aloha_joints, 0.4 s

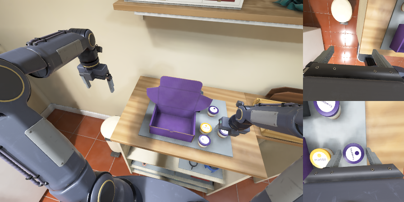R joints -14 26 -23 113 -18 25 6, 467 -258 45, 26 0 -97, 0 -100 0, 70. L joints 8 13 -2 84 -19 80 -7, 443 363 227, 0 0 -100, 0 -100 0, 110. Torso joints 471. Base. Camera 48 19 662, 64 16 -75, 24 -97 0
[0.140, 0.232, -0.042, 1.467, -0.340, 1.389, -0.127, 1.00, -0.236, 0.461, -0.407, 1.980, -0.310, 0.445, 0.113, 0.64, 0.471, 0.000, 0.000, 0.000]

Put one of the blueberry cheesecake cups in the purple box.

[0.140, 0.232, -0.042, 1.467, -0.340, 1.389, -0.127, 1.00, -0.237, 0.460, -0.407, 1.980, -0.310, 0.447, 0.113, 0.51, 0.471, 0.000, 0.000, 0.000]
